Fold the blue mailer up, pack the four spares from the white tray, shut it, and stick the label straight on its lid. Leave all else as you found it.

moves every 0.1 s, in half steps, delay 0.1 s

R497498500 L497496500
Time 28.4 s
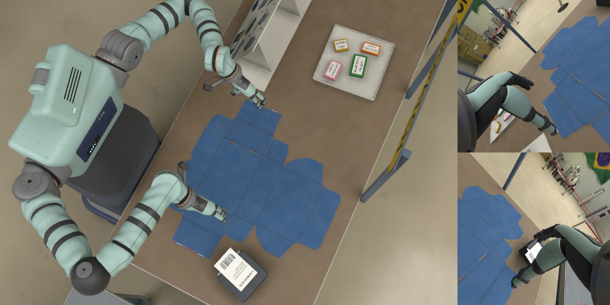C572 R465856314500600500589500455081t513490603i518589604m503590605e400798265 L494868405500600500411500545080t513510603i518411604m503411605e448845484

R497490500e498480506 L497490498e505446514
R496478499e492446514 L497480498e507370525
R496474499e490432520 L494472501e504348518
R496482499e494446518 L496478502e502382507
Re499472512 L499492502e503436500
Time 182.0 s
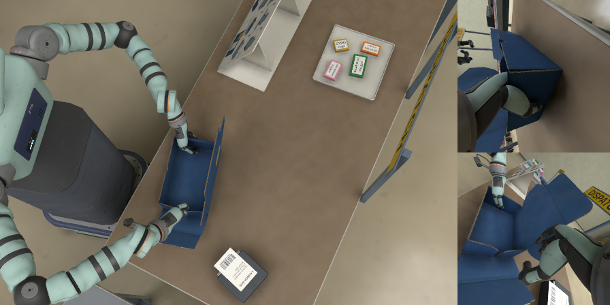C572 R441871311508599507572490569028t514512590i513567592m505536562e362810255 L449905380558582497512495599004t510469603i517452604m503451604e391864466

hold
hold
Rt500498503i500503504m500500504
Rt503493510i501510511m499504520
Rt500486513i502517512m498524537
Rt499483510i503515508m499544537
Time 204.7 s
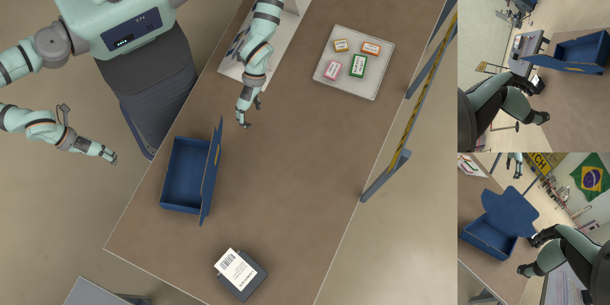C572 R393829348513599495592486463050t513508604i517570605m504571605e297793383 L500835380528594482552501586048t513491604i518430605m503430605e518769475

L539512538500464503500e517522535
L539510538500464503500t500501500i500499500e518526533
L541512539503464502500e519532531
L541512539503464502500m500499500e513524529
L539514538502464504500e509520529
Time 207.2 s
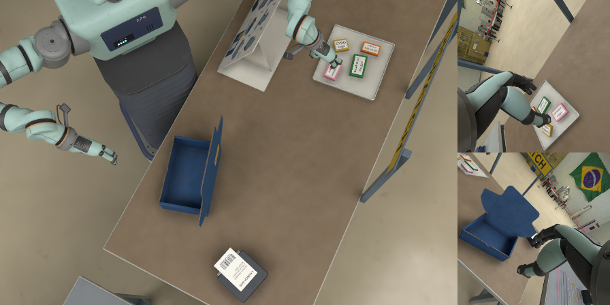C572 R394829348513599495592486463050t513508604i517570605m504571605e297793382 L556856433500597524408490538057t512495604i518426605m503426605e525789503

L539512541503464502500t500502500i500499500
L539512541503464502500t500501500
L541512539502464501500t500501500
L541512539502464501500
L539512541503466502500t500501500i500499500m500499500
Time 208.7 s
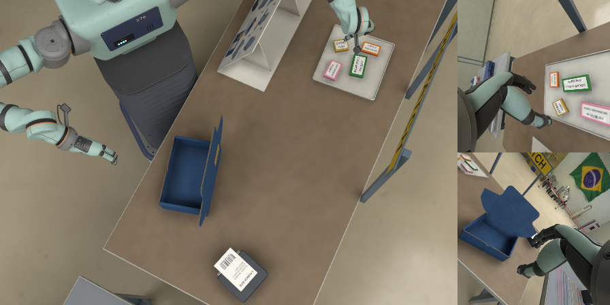C572 R394829349513599495592486463050t513508604i517570605m504571605e297793382 L584866459473595516412483456061t512497604i518424605m503424605e529793495

hold
hold
L498498499
hold
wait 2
L503512500500514497500t500502500i500498500m500499500
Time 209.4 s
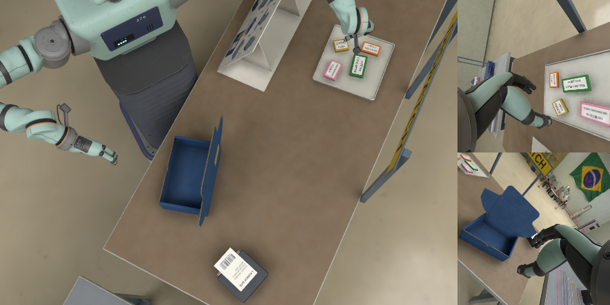C572 R394829348513599495592486463050t513508604i517570605m504571605e297793382 L584867459474595517412483456061t512497604i518424605m503424605e529793495

L510530497500528493500
L512536497500532493500
L514536498500532493500
L514536498499532492500
L511536498499532492500
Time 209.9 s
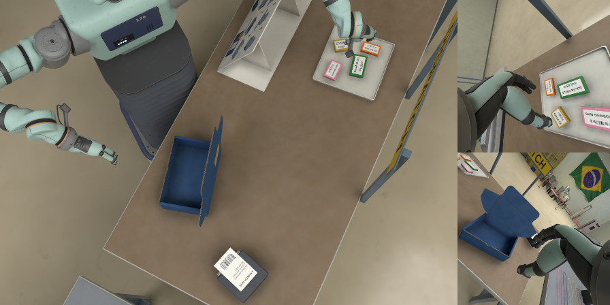C572 R394829349513599495592486463050t513508604i517570605m504571605e297793382 L588876458484596523403489480064t512499604i518422605m503423605e529796495

L511536498500532493500
L513536499500532493500
L514536498499532492500
L514536498499532492500
L514536498499532492500
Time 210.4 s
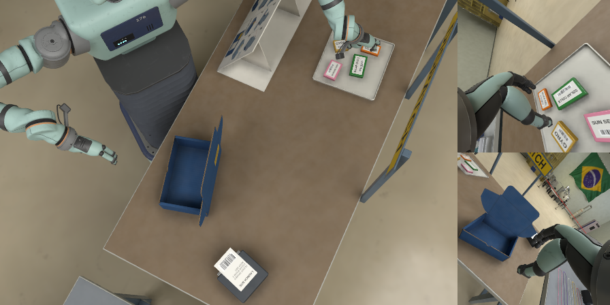C572 R394828349513599495592486463050t513508604i517570605m504571605e297793382 L593887457499597525401496511064t512499604i518422605m503423605e530800495

L513532499499530492500
L506518502499518494500
hold
L497496500
hold
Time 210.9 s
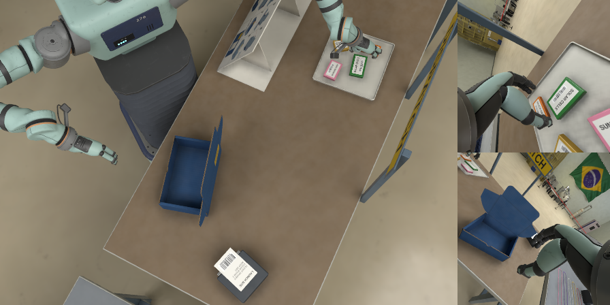C572 R394828349513599495592486463050t513508604i517570605m504571605e297793382 L595893457507597525404500528064t512499604i518422605m503423605e531802495

L497500498
L492524487
L488546476t500499500i500501500
L491548479
L494540488t500498500m501501500
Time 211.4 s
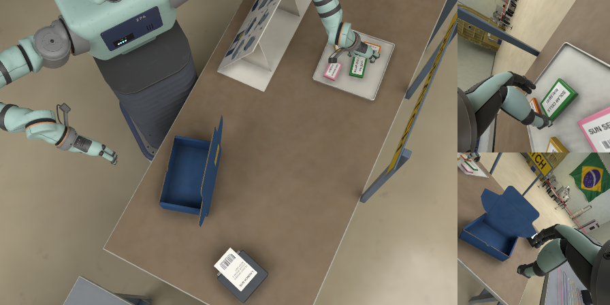C572 R394829349513599495592486463050t513508604i517570605m504571605e297793382 L594900453507597525404500528063t512499604i518423605m503423605e532807489

L495532496i500501500
L496526502
L499514502
hold
hold
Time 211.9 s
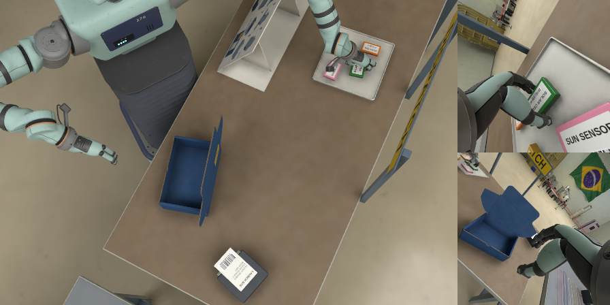C572 R394828349513599495592486463050t513508604i517570605m504571605e297793383 L593908452507597525404500528061t512497604i518424605m504424605e533811486

Lt500496500i500504500m500503500
Lt500494500i500506500m500505500
Lt500494500m500505500
Lt500495500i500506500m500505500
Lt500495500i500506500m500505500
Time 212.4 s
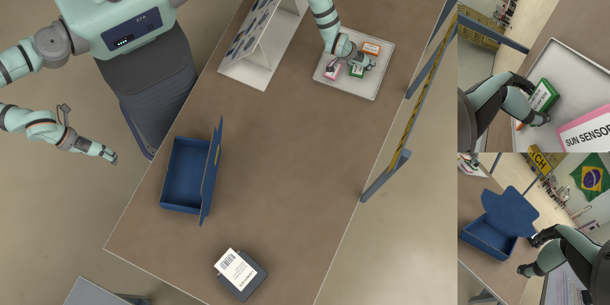C572 R394829349513599495592486463050t513508604i517570605m504571605e297793382 L593908452507597524404500528050t513491604i518428605m504429605e533811486

Lt500495500m500505500
Lt500500501i500506500m499500500
Lt500497500i500502500m499500500
Lt501492500i500504500m500502500
Lt501488499i500505500m500503500
L497494500
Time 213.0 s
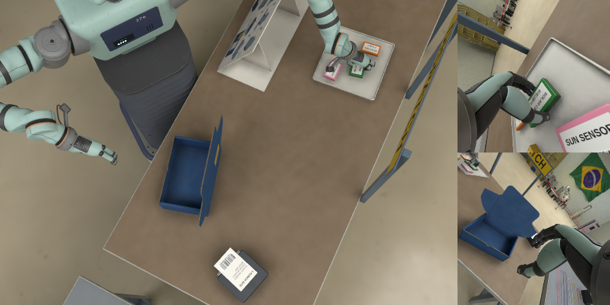C572 R394829349513599495592486463050t513508604i517570605m504571605e297793382 L593908452507597525404500528046t513490605i518431605m503431605e533811486

L497476500i500507500m500504500
L499456502m500504499
L498446503
Re502504497 L496448502e495470514
L499468502
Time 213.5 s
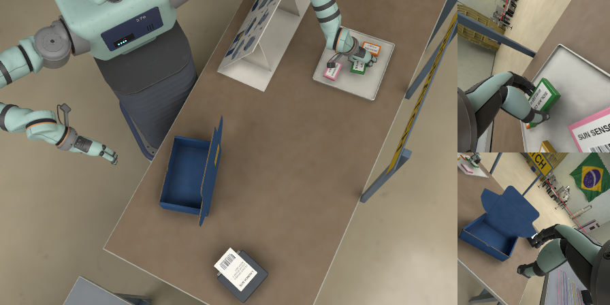C572 R394828349513599495592486463050t513508604i517570605m504571605e297793382 L593898452507597524404500528046t513489605i518431606m503431605e532805490

hold
L499496502
hold
L493490500
L470462490
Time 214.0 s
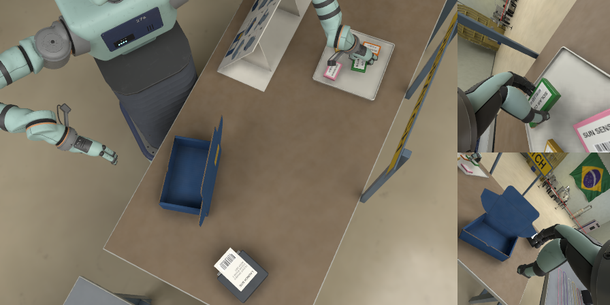C572 R394828349513599495592486463050t513508604i517570605m504571605e297793382 L593896452507597525404500528046t513489605i518431606m503431605e531804491

L444430482
L432418478
L430416477
L430416474502500501500
L428420473
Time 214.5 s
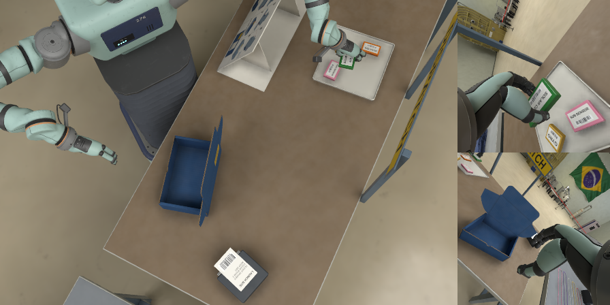C572 R394828349513599495592486463050t513508604i517570605m504571605e297793382 L576876446508597524404501528046t513489605i518431606m503431605e527796503

L421432472502502501500
L412446471502506501500
L405468468499508502500
L400488464499510502500
L397498462502512501500
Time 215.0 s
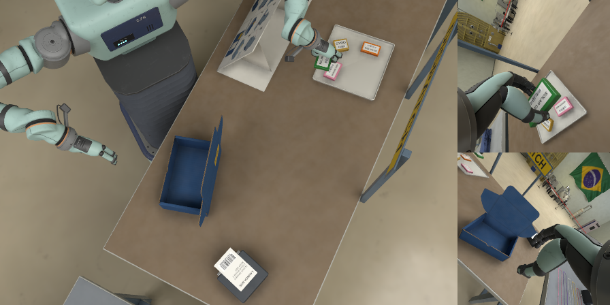C572 R394828349513599495592486463050t513508604i517570605m504571605e297793382 L552865437509597524406501534046t513489605i518431606m503431605e526793504

L397502462502512501500e511486448
L398502463502512501500
L397502465499512502500
L396502463499512502500
L397502465502514501500
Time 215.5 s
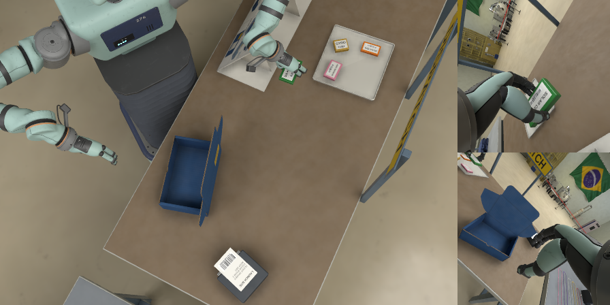C572 R394829348513599495592486463050t513508604i517570605m504571605e297793382 L524866427512597523410501545046t513489605i518431606m503431605e529790487

L397502465502514501500
L397502465499512502500
L398502463499512502500t499490499
L397502465500512503500
L399500466500512500500
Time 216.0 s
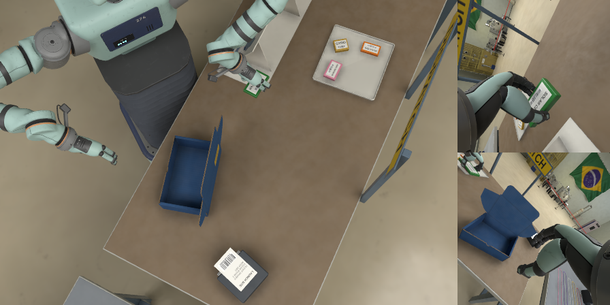C572 R394829348513599495592486463050t513508604i517570605m504571605e297793382 L496867417515597522417500555046t512489605i518431606m503431605e522787457

L399500466500512500500
L400502464500512503500
L400502464500512503500
L401502462499514502500
L406504456499514502500
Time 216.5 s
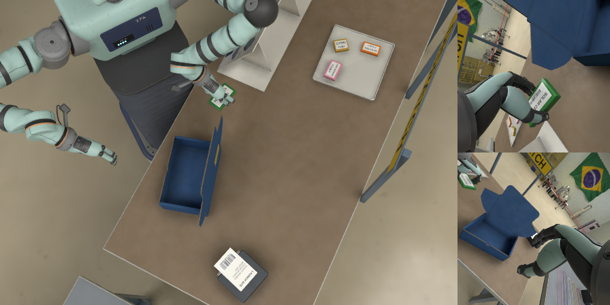C572 R393829348513599495592486463050t513508604i517570605m504571605e297793382 L468868406518596520424500565045t512489605i518431606m503431605e500783429

L423506439499512502500e438524445
L441510422499512502500
L463514408499512502500t501490499
L478516402499512502500
L483516398499512502500
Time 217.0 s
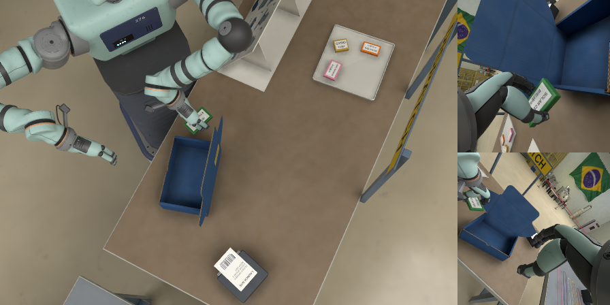C572 R393829348513599495592486463050t513508604i517570605m504571605e297793382 L452872384519596519432500573046t512489605i518431606m503431605e487792417

L484514397499512502500e487564478
L484514397496512502500
L485516398497512500500
L485518398497512500500
L488522402497510500500
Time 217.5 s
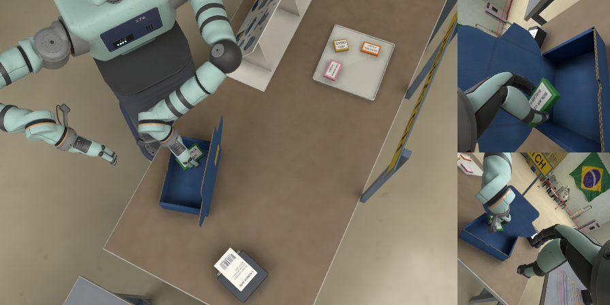C572 R393829348513599495592486463050t513508604i517570605m504571605e297793382 L446878355521596517440499580046t512489605i518431606m503431605e478808410

L490540416497510500500
L492562432496508499500
L501580461496506499500
L507586488
L508576499
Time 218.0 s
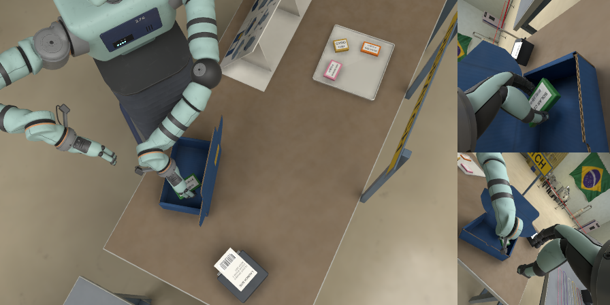C572 R393829348513599495592486463050t513508604i517570605m504571605e297793382 L442896340521596516444499583046t512489605i518431606m503431605e464826408

L507560500t502490499
L506544502e484544508
L505530504e489534509
L505514504
hold
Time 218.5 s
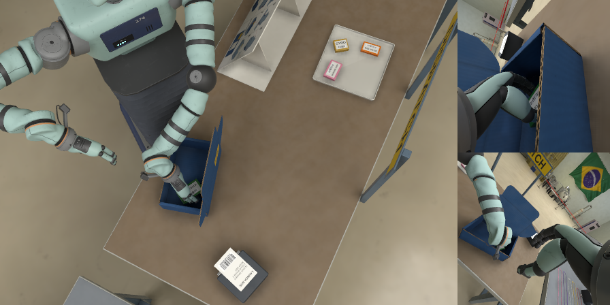C572 R393829348513599495592486463050t513508604i517570605m504571605e297793382 L443908340522597515444500583046t513489605i518431606m503431605e461836410

hold
L500496503
hold
Lt500493499i500505499m500502500
Lt500498500i500502500m500501500
Lt500501500i500499500m500499500
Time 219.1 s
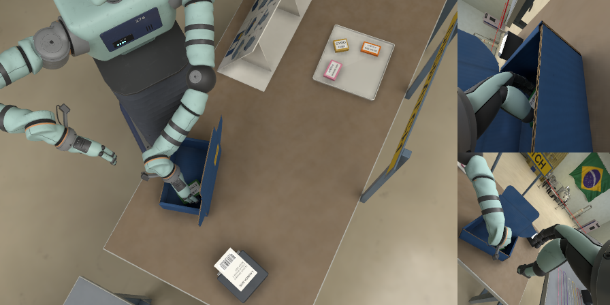C572 R393829348513599495592486463050t513508604i517570605m504571605e297793382 L443908340522597515444500583046t513490605i518431605m503431605e461836410

Lt500501500i500498500m500499500
Lt500502500i500498500m500498500
Lt500502500i500497500m500497500
Lt500503500m500497500
Lm500498500
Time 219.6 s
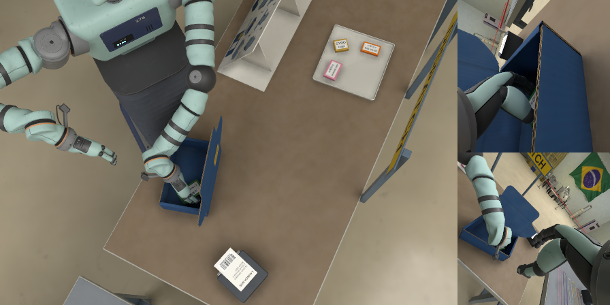C572 R393829348513599495592486463050t513508604i517570605m504571605e297793382 L443908340522597515444500583053t513493605i518427605m503427605e461836410

L502492504t500503500i500498500m500498500
L502472504t500504500i500497500m500497500
L500446503
L500422503t499503500i500497500m500497500
L502408507
L505404524500498500500
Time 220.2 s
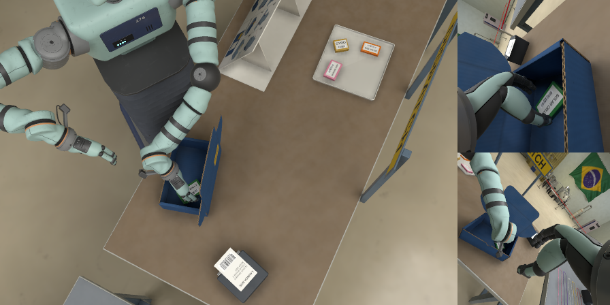C572 R393829348513599495592486463050t513508604i517570605m504571605e297793382 L443895340522597514445500583061t513498605i518424606m503424605e467827409

L508410543500494500500e546436501
L515434568500492500500e554440507
L518460590503490500500t500501500i500499500
L520474601503488500500t500496500i500502500m500502500
L521478604503486500500t500499500i500501500m500501500
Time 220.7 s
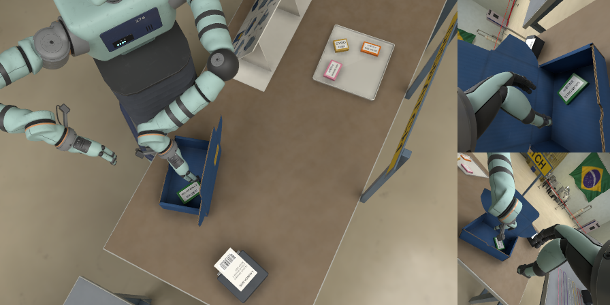C572 R393829348513599495592486463050t513508604i517570605m504571605e297793382 L447877356521597515440501580063t512499605i518423606m503423605e483811412

L521480604503486500500t500497500i500502500m500501500
L521480604503488500500t500501500
L522480605503488500500
L523480604503486500500i500499500
L527480602503486500500t500496500i500502500m500502500
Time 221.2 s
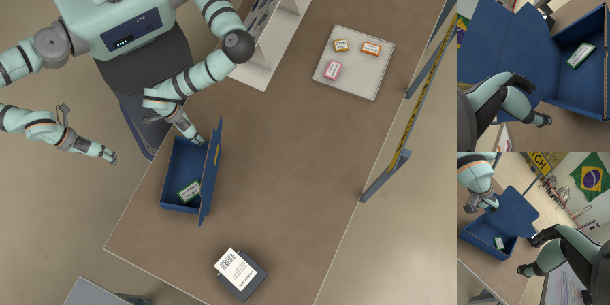C572 R393829348513599495592486463050t513508604i517570605m504571605e297793383 L452872384519597517431501573060t512497605i518425606m503424605e492795418

L535482598503486500500t500499500i500501500m500501500e530460530
L554486586503488500500t500497500i500502500m500501500e544472537
L574488571503488500500t500501500i500499500e557468554
L588492556502490501500e571480569
L595494547503490500500t500502500e578498579
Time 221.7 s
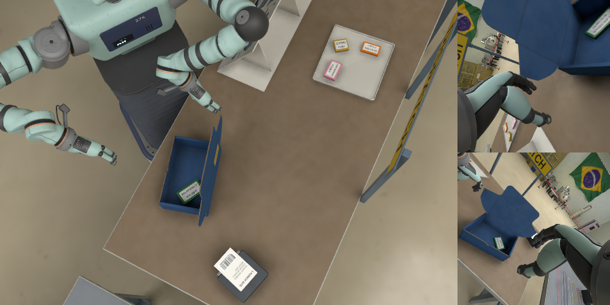C572 R393829348513599495592486463050t513508604i517570605m504571605e297793382 L467868407517597519424500565057t513495605i518425606m503425605e506786432

L598494542503490500500e579508592
L598494542501492498500e575512604
L597492544501492498500e568520614
L597492544501492498500e550510615
L598492542500492497500e534498616
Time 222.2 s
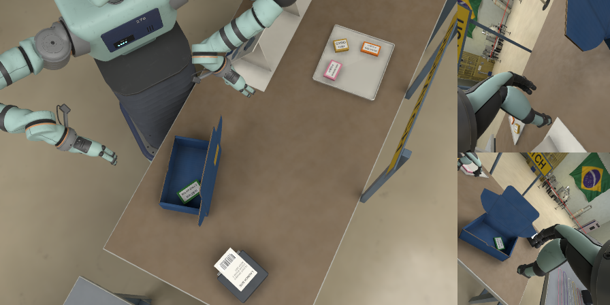C572 R394828348513599495592486463050t513508604i517570605m504571605e297792383 L494867417515597521419499559059t512497605i518425606m503425605e525789462

L595496542498492499500e524506619
L595494540500492500500
L597492541501492498500
L595492542501492498500
L595492542498492499500
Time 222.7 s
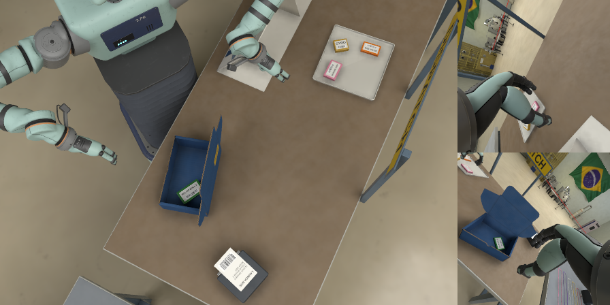C572 R394829348513599495592486463050t513508604i517570605m504571605e297793382 L521866428513597522415499552059t512497605i518425606m503425605e528792494

L595492540498494499500
L594496541501494498500
L591510542501494498500
L587528541500494497500
L578546539
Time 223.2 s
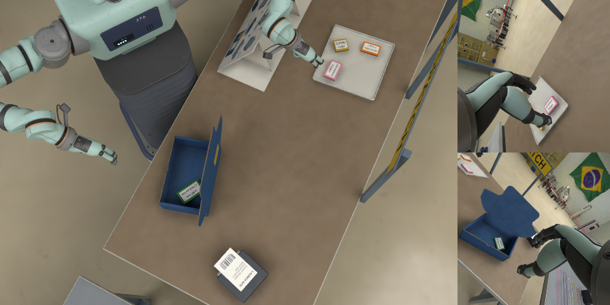C572 R394828349513599495592486463050t513508604i517570605m504571605e297793382 L548867439512597523412499547059t512497605i518425606m503425605e525794510

L567562537
L563570536
L561572535
L561572535
L556566531
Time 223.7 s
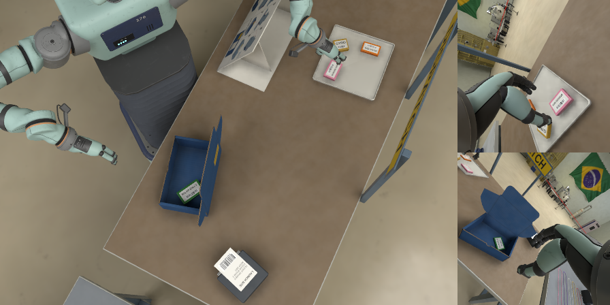C572 R394829349513599495592486463050t513508604i517570605m504571605e297793382 L567885449512596523411500546059t512497605i518425606m503425605e527797507

L533540519
L508512506
Le501496491
hold
hold
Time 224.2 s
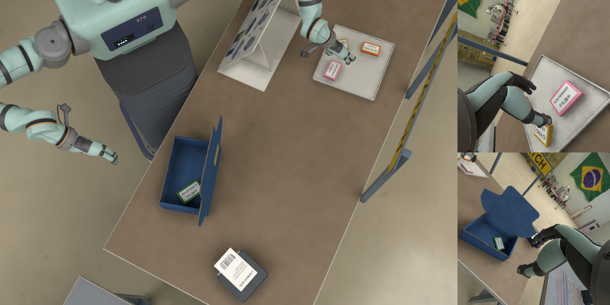C572 R394828349513599495592486463050t513508604i517570605m504571605e297793382 L574893453512597523411500546059t512497605i518425606m503425605e528799504

hold
hold
hold
L488524489
L479548477500502500500t500499500i500501500
L483548480t500497500i500502500m500501500
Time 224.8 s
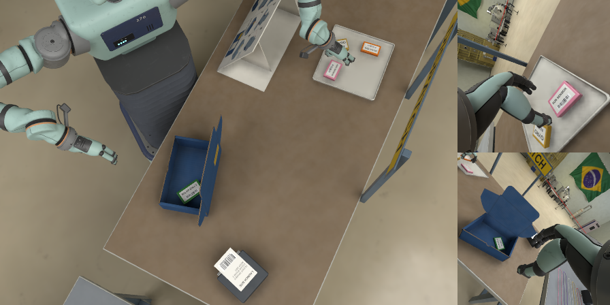C572 R394828349513599494592486463050t513508604i517570605m504571605e297793382 L572897451512597523411500546059t512497605i518425606m503425605e530801499

L490540490t500499500i500501500
L495532496t500499500i500501500
L497526500t500494500i500504500m500503500
L497514500t500499500i500501500m500501500
Lt500501500
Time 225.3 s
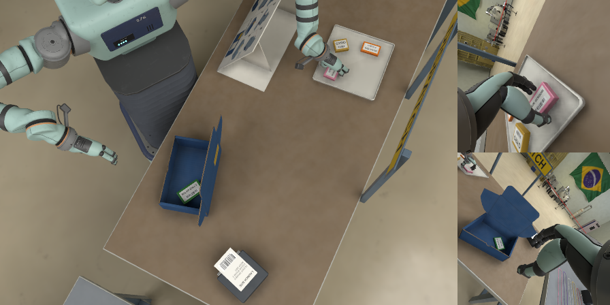C572 R394828349513599495592486463050t513508604i517570605m504571605e297793382 L570908449512597523412500547053t513493605i518428606m503427605e531806493

Li500498500m500499500
Lt500499500i500502500m500503500
Lt500497500i500504500m500505500
hold
Lt500497500i500504500m500505500
Lt500497500i500505500m500505500
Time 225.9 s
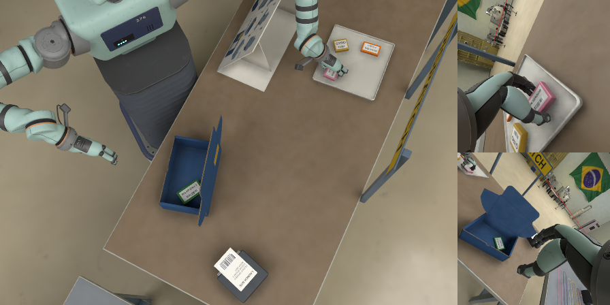C572 R394829349513599495592486463050t513508604i517570605m504571605e297793382 L570908448512597523412500547048t513492605i518430606m503431605e531806493

Lt500497500i500505500m500505500
Lt500496500i500505500m500505500
Lt500501500i500505500m500500499
Li500503500m500499500
Lt500496499m500502499
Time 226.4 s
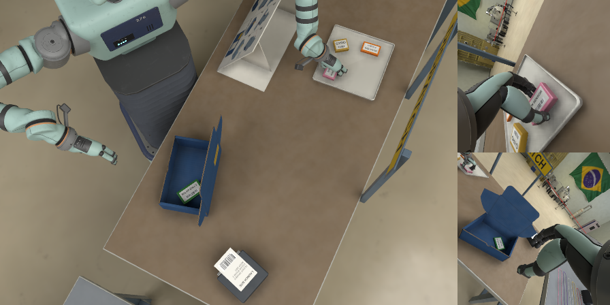C572 R394829348513599495592486463050t513508604i517570605m504571605e297793382 L570908448512597523412500547043t513491605i518436606m503435605e531806493

Lt501490499i500504499m500504500
Lt501489499i500505499m500504499
L499494502t500489499i500507499m500505499
L499476502
L499456502
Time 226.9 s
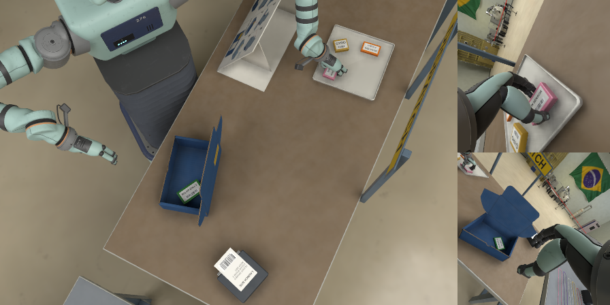C572 R394829348513599495592486463050t513508604i517570605m504571605e297793382 L570907448512597523412500547041t513490604i518436605m503436605e531805494

L498448503
L498450503
L499468502
hold
hold
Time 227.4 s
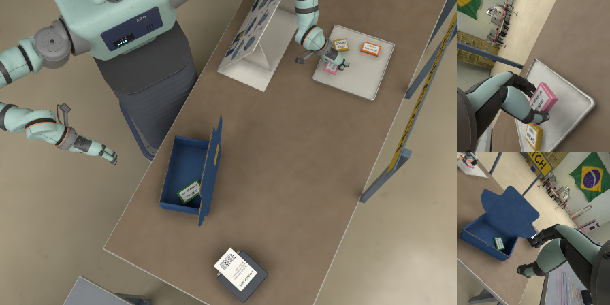C572 R394828349513599495592486463050t513508604i517570605m504571605e297793382 L570897449512597523412500547040t513490604i518437605m503436605e529801500

hold
L482456494
L465412487
L458398487
L456398485
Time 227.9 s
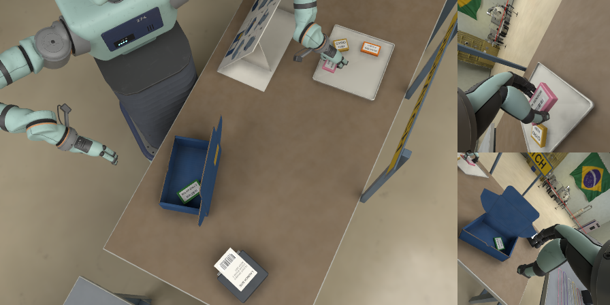C572 R394828349513599495592486463050t513508604i517570605m504571605e297793382 L566885446513597523412501547040t513490604i518437605m503436605e526796508

L457400484
L459400482
L460400483
L457400484
L450404483
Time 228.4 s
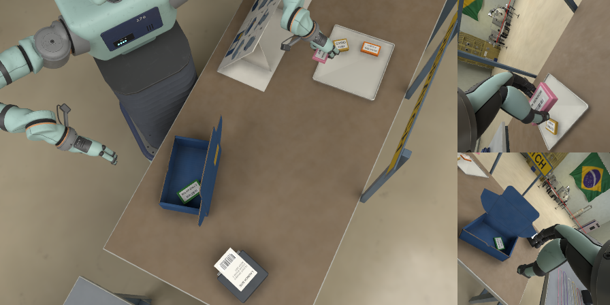C572 R394829348513599495592486463050t513508604i517570605m504571605e297793382 L554858442513597523412501547040t513490604i518437605m503436605e522793515

L441414479502498501500
L425440470502496501500
L409470461500494500500
L403490459500492500500e520478428
L399498459500492500500
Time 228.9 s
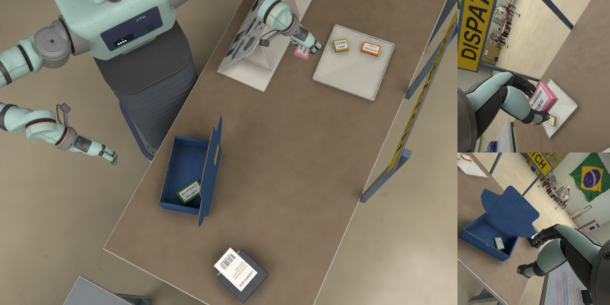C572 R394829349513599495592486463050t513508604i517570605m504571605e297793382 L534843434512597523410500544040t513490604i518437605m503436605e525789505

L399500459500494500500
L398502460500494503500
L399502461500492503500
L399504461499492502500
L399504459500492500500
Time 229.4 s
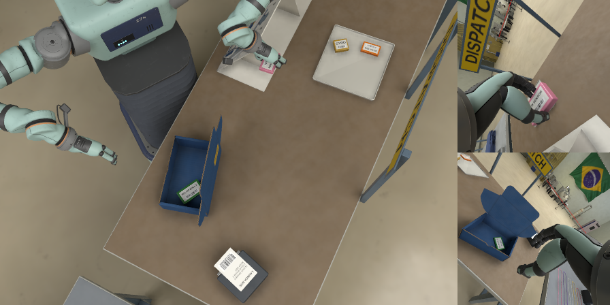C572 R394829348513599495592486463050t513508604i517570605m504571605e297793382 L507844423510597524408500538040t513490604i518437605m503436605e524779476

L399502459502492501500
L398502460500492503500e425444386
L399504461499492502500e402436396
L399502461499494502500e386438409
L401502460499494502500e386456422
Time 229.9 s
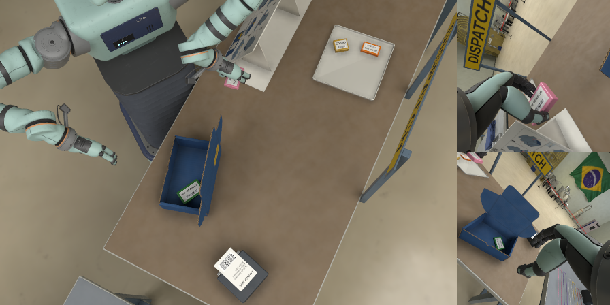C572 R393829348513599495592486463050t513508604i517570605m504571605e297793382 L480845412509596525405501531040t513490604i518437605m503436605e500763446

L403506456499492502500
L409516451499492502500
L430532439498494503500
L452548430498496503500
L468560425499496502500e465568432
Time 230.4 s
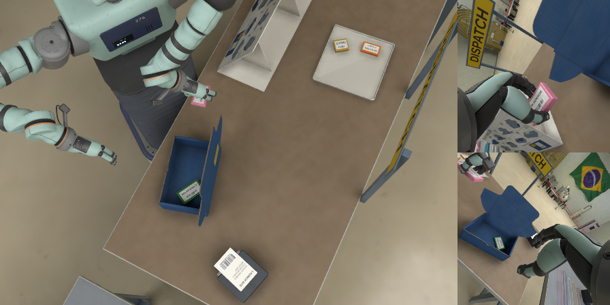C572 R393829348513599495592486463050t513508604i517570605m504571605e297793382 L457851397507596526403501525040t513490604i518437605m503436605e476765427

L479564420499496502500
L483566421499496502500
L485568422497496500500
L485568422496498502500
L484572427496498502500
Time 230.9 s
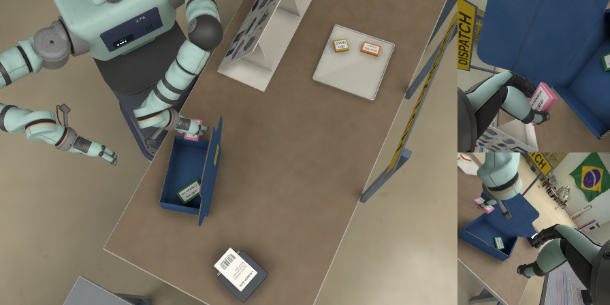C572 R393829348513599495592486463050t513508604i517570605m504571605e297793382 L451869375506596527402500521040t513490604i518437605m503436605e467787412

L488580439497498500500
L493590455497498500500
L497594478
L498592493e488592493
L500578500e496582499
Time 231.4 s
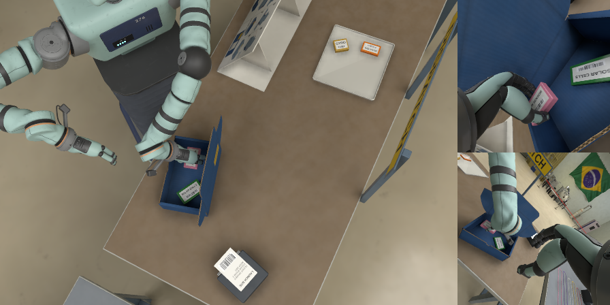C572 R393829348513599495592486463050t513508604i517570605m504571605e297793382 L448893362505596527402500519040t513490604i518437605m503436605e459812407

L500562503e500570503
L500544503e504558505
L500532503e502548507
L502516504
hold
